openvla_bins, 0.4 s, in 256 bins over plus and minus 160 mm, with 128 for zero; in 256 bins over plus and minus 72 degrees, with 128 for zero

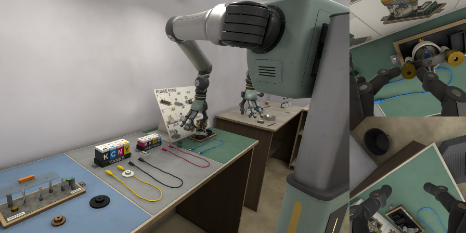R 432 -19 1265, -8 96 27, 34 28 -90, 50, tips 0 -35 145, 23 103 129, 0 33 147, -23 101 131. L 127 48 1162, -7 96 27, 88 -7 47, 23, tips 0 23 145, 23 -89 140, 0 -18 147, -23 -77 145. Base. Camera 427, 7 -96 -26

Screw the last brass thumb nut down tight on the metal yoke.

128 128 128 128 128 128 101 128 128 128 128 128 128 128 128 128 128 128 128 129 128 128 133 49 105 59 128 131 128 128 128 128 128 125 128 128 128 128 128 128 128
